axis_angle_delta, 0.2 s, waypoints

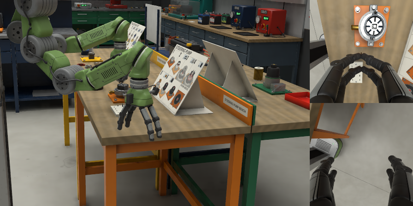R 385 -507 106, 1 0 -100, 52 -86 1, 126, tips 18 -74 147, 18 74 147, -18 74 147, -18 -74 147. L 467 159 127, 0 -1 -100, 100 -1 0, 0, tips 18 6 147, 18 -8 147, -18 -5 146, -18 7 146. Base. Camera 35 -1794 589, 29 92 -28, 96 -29 2

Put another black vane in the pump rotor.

right position: 0.0 0.0 0.0; rotation: -0.86 -0.51 0.00 0.1
left position: 2.1 4.8 -0.2; rotation: 0.81 -0.10 0.57 0.8; thumb: 0.0 -0.7 -0.3; index: 0.0 1.1 -0.5; middle: 0.0 0.8 -0.4; ring: 0.0 -0.8 -0.3
base: -0.1 0.0 0.0
